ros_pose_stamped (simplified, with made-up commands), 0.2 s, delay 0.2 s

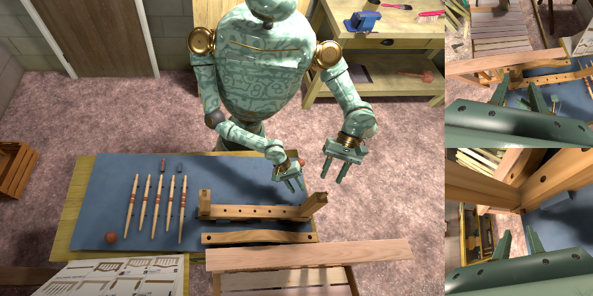R 476 229 105, 46 63 -63, 11 -74 -66, 32. L 520 265 344, 61 -12 -78, -21 -98 -2, 40. Base. Camera 886 -78 1064, -50 -3 -86, -13 99 4
right_pose: {position: {x: 0.4762, y: 0.2289, z: 0.1054}, orientation: {x: -0.902, y: 0.032, z: -0.242, w: 0.357}}
right_gripper: {position: 0.0320}
left_pose: {position: {x: 0.5202, y: 0.2654, z: 0.3445}, orientation: {x: 0.939, y: -0.104, z: 0.328, w: 0.026}}
left_gripper: {position: 0.0399}
base: {forward: 0.0000, left: 0.0000, turn_left: 0.000}

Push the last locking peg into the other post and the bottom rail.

right_pose: {position: {x: 0.4736, y: 0.2276, z: 0.1092}, orientation: {x: -0.902, y: 0.032, z: -0.241, w: 0.357}}
left_pose: {position: {x: 0.5192, y: 0.2651, z: 0.3463}, orientation: {x: 0.939, y: -0.105, z: 0.326, w: 0.028}}
